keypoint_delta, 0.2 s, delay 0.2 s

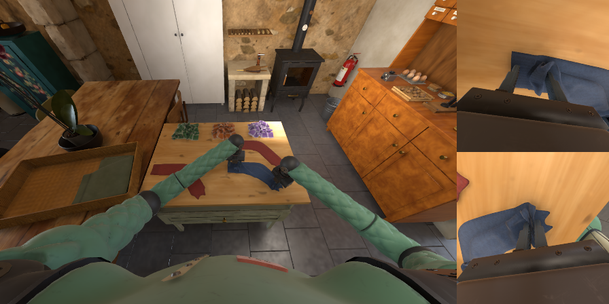R 280 813 434, -3 100 6, 52 7 -85, 9. L 37 809 566, 0 100 0, 100 0 -6, 52. Base. Head 0 50. Camera 1609, 0 77 64, 100 0 0

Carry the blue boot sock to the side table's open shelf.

R499496502503500495499499503 L499492499508499500492499501 B500500500
